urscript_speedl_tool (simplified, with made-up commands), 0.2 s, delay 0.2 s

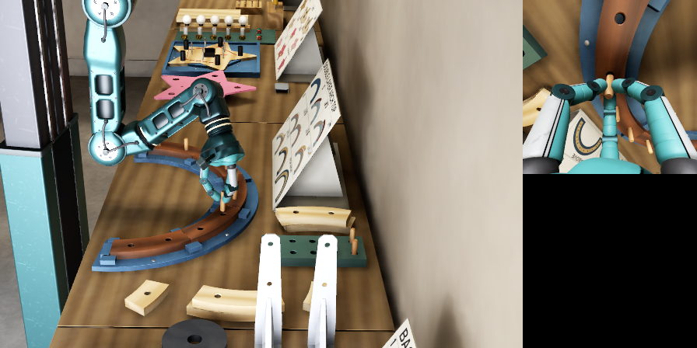R -75 854 1577, 0 100 0, -55 0 84, 8, tips 0 -13 152, 10 6 152, -10 6 152. Base. Camera 1788, 1 45 89, 100 -2 0

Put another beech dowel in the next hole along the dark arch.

speedl(in_tool([-0.002, 0.001, 0.023, 0.00, 0.00, 0.00]), a=5)
rq_move(255)
set_thumb([0.000, 0.000, 0.000])
set_index([0.000, 0.000, 0.000])
set_middle([0.000, 0.000, 0.000])
set_base([0.000, 0.000, 0.00])
